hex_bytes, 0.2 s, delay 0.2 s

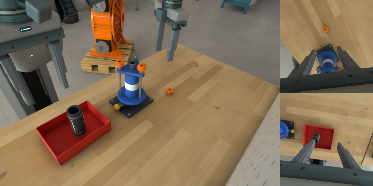R -204 276 310, 0 100 0, -70 0 -71, 74. L 107 320 597, -1 100 0, 44 0 -90, 70. Camera 541, 3 66 75, 100 -5 0

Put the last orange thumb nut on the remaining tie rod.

8007FF8008008008006C9893883A2A7EA7E6317735
